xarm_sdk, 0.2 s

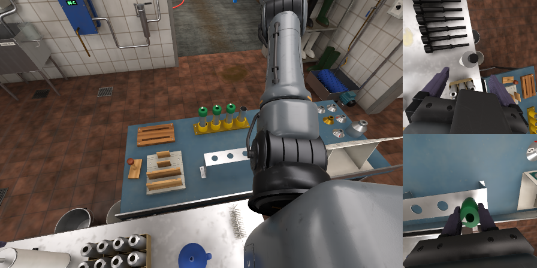R -74 -579 199, 0 0 -100, -94 -33 0, 38. L 667 -1 425, 40 -14 -90, -7 -99 12, 94. Base. Head -83 54. Camera 169 -73 934, 7 -59 -80, -99 -12 0
right.set_servo_cartesian([-73.8, -579.2, 199.2, 180.0, 0.2, -70.6])
right.set_gripper_position(347)
left.set_servo_cartesian([667.4, -0.8, 425.0, 172.2, -24.0, -1.1])
left.set_gripper_position(850)
base.move(0.0, 0.0, 0.0)
head.move(-82.9, 53.6)

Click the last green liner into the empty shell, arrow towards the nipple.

right.set_servo_cartesian([-73.9, -579.6, 256.7, 180.0, 0.1, -78.6])
right.set_gripper_position(323)
left.set_servo_cartesian([667.3, -1.1, 425.1, 172.2, -24.0, -1.1])
base.move(0.0, -0.1, 0.0)
